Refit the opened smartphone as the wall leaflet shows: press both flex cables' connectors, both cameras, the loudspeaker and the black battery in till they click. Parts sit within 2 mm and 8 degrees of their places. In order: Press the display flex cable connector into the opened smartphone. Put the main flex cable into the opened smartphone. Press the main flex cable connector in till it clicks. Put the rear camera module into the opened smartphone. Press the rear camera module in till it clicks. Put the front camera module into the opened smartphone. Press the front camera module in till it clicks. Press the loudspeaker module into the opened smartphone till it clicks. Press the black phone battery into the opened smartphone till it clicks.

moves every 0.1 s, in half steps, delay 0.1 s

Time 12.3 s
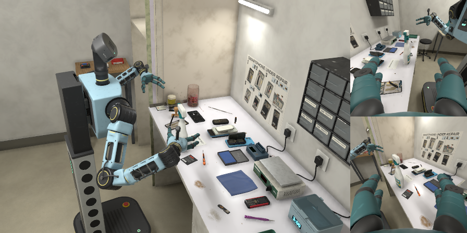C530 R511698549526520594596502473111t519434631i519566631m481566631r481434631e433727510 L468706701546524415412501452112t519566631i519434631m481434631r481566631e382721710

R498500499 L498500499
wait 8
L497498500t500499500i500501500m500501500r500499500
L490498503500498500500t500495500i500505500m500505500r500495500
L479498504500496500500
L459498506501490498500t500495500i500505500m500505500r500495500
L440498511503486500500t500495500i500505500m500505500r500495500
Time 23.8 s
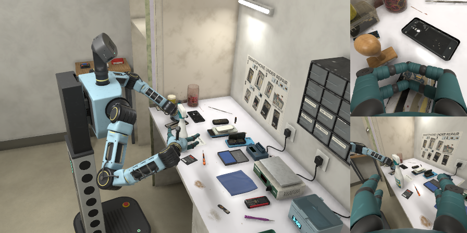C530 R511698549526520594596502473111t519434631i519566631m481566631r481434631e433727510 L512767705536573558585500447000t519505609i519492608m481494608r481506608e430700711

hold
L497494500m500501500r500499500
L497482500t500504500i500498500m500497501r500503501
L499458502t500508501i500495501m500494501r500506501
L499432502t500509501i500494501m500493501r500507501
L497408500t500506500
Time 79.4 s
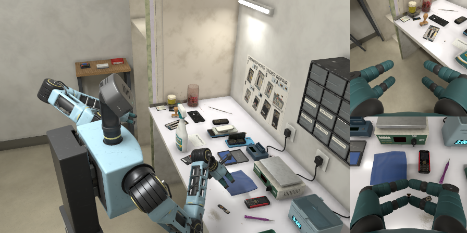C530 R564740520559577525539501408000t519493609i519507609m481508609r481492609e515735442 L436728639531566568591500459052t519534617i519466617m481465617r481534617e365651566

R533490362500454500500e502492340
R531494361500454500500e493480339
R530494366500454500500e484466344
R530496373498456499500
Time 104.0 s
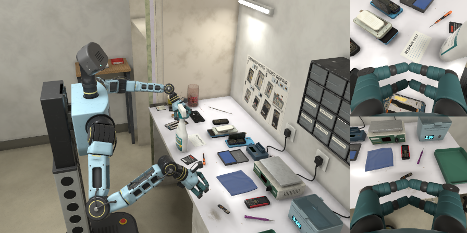C530 R535733503574566514518500402000t519494609i519507609m481507609r481494608e430728471 L519748673552577463441500419000t519507608i519493608m481492609r481508609e415698690

L517494572500406497500
L514500572501406498500
L513506574501406498500
L511512573501406498500
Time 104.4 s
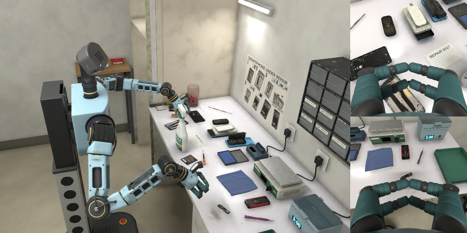C530 R535733503574566514518500402000t519494609i519507609m481507609r481494608e430728471 L523747687564577495493500400000t519507608i519493608m481492609r481508609e411696692

L509526569501408498500
L505540561501416498500
L504556544503438500500
L500564526503462500500
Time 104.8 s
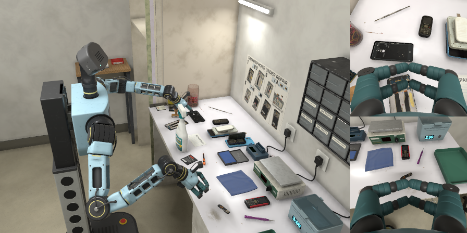C530 R535733503574566514518500402000t519494609i519507609m481507609r481494608e430728471 L525751699558577528545499411000t519507608i519493608m481492609r481508609e417699689

L498558512
L496542505
L496522502502498501500
L496510499
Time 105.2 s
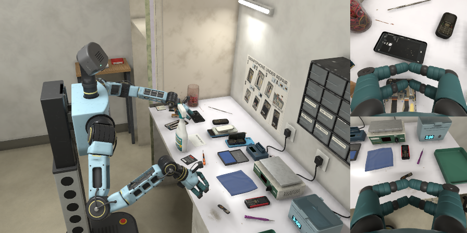C530 R536733503574566514518500402000t519494609i519507609m481507609r481494608e430728471 L525760703553576538559499419000t519507608i519493608m481492609r481508609e421704685

hold
hold
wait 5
L498506499
L500514497
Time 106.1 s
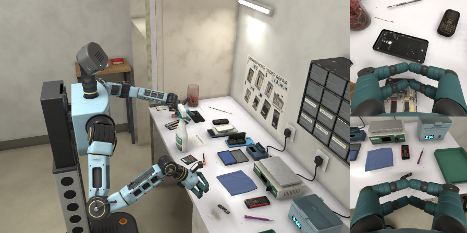C530 R535733503574566514518500402000t519494609i519507609m481507609r481494608e430728471 L525762703552576538559500419000t519507608i519493608m481492609r481508609e421704685

L500520497
L500520497
L500516500
L500512500
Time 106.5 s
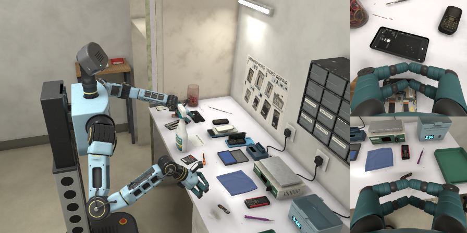C530 R536733503574566514518500402000t519494609i519507609m481507609r481494608e430728471 L525765703552577538559500419000t519507608i519493608m481492609r481508609e422706684

L498508499
L498506499
hold
hold
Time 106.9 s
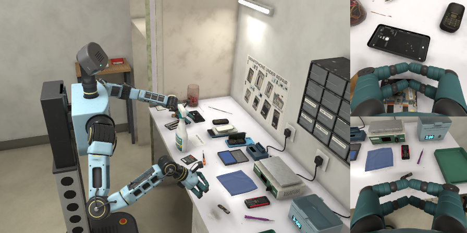C530 R536733503574566514518500402000t519494609i519507609m481507609r481494608e430728471 L525767703552577538559500419000t519507608i519493608m481492609r481508609e422706683

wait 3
Lt500501500
Lt500502500i500499500m500500499r500500499
Lt500504501i500497501m500498500r500502500
Li500496501m500497501r500503501
Lm500497501r500503501
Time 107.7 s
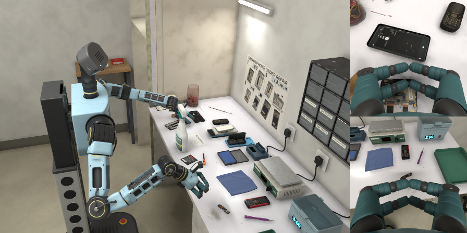C530 R536733503574566514518500402000t519494609i519507609m481507609r481494608e430728471 L525767703552577538559500419001t519509609i519492609m481491608r481509609e422706683

hold
L497498500t500501500
L497494500r500501500
L498490499
